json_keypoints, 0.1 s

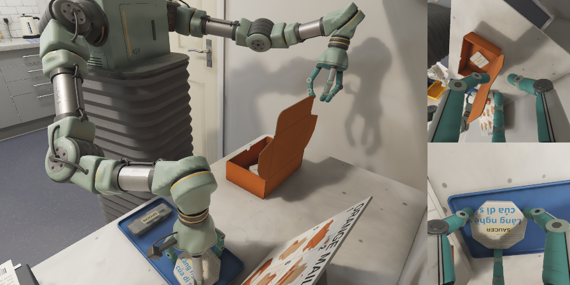R 514 -371 19, 0 0 -100, -60 80 0, 97, tips 0 -58 147, 49 26 147, -50 27 147. L 649 203 253, -9 -33 -94, 70 65 -29, 37, tips 0 26 146, 23 -13 147, -23 -13 147. Base. Camera 727 -672 538, -42 76 -49, 88 48 -1
{"right": {"points": [514.5, -371.4, 138.9, 549.3, -418.3, 18.7, 479.2, -324.1, 19.0], "thumb": [0.0, -57.8, 146.8], "index": [48.7, 26.5, 146.6], "middle": [-50.0, 27.4, 146.8]}, "left": {"points": [659.9, 242.3, 365.5, 669.2, 221.3, 244.3, 629.5, 184.2, 261.0], "thumb": [0.0, 26.4, 146.2], "index": [22.7, -13.0, 146.7], "middle": [-23.2, -13.3, 146.6]}, "base": [0.0, 0.0, 0.000]}

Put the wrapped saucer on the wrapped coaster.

{"right": {"points": [514.8, -372.1, 141.0, 545.0, -413.1, 20.9, 483.8, -330.9, 21.1], "thumb": [0.0, -51.4, 146.9], "index": [33.8, 20.2, 145.4], "middle": [-34.9, 20.2, 145.8]}, "left": {"points": [659.8, 242.1, 365.5, 669.4, 221.4, 244.2, 629.3, 183.8, 261.1], "thumb": [0.0, 26.6, 146.3], "index": [23.0, -13.3, 146.8], "middle": [-23.6, -13.4, 146.7]}, "base": [0.1, 0.0, 0.001]}
